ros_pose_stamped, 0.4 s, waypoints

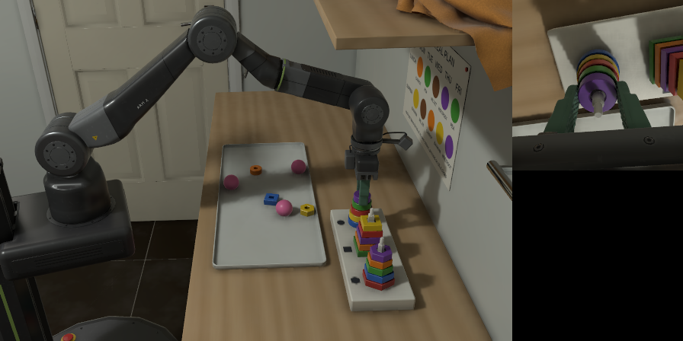R 705 -248 911, 0 0 -100, -36 -93 0, 40. Base. Camera 154 -1232 1619, 25 83 -50, 95 -30 -3
pose: {position: {x: 0.7050, y: -0.2485, z: 0.9108}, orientation: {x: -0.983, y: 0.182, z: -0.001, w: 0.001}}
gripper: {position: 0.0395}
base: {forward: 0.0000, left: 0.0000, turn_left: 0.000}

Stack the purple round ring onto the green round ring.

pose: {position: {x: 0.7052, y: -0.2481, z: 0.9098}, orientation: {x: -0.983, y: 0.186, z: -0.001, w: 0.001}}
gripper: {position: 0.0545}
